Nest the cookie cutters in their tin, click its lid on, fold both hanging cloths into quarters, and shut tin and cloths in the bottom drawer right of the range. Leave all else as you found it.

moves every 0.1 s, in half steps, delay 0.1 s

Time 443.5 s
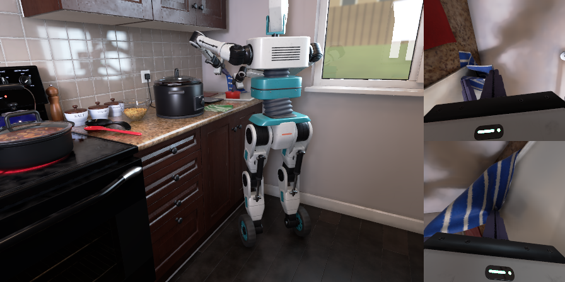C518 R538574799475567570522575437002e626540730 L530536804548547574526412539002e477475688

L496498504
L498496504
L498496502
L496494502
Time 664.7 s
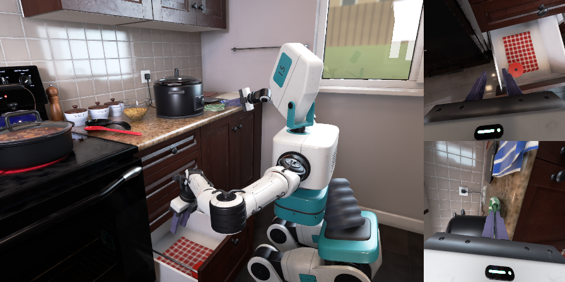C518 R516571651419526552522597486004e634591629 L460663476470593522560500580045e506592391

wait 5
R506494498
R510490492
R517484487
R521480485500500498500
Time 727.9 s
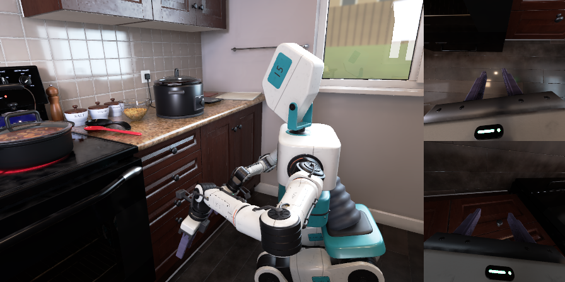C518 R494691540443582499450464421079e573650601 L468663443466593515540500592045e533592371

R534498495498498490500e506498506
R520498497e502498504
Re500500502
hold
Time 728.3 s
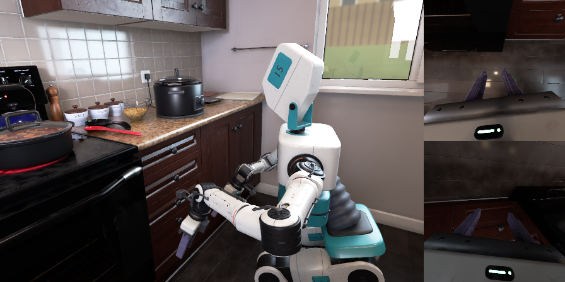C518 R500691539448585497449466421079e575649603 L468664443466593515540500592045e533592371

hold
hold
hold
hold
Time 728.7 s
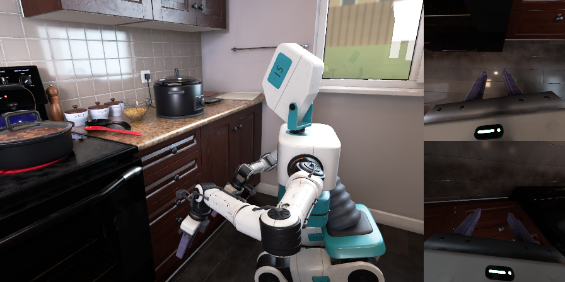C518 R500691539448585497449466421079e575649603 L468663443466593515540500592045e533592371

hold
hold
hold
hold
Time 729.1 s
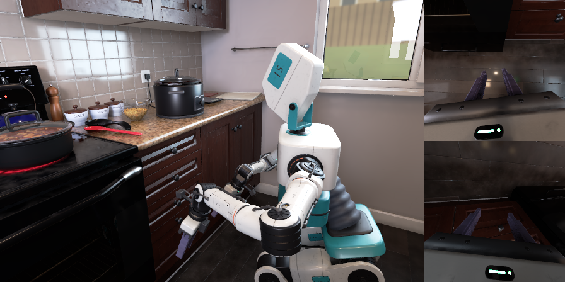C518 R500691539448585497449466421079e575649603 L468663443466593515540500592045e533592371

done
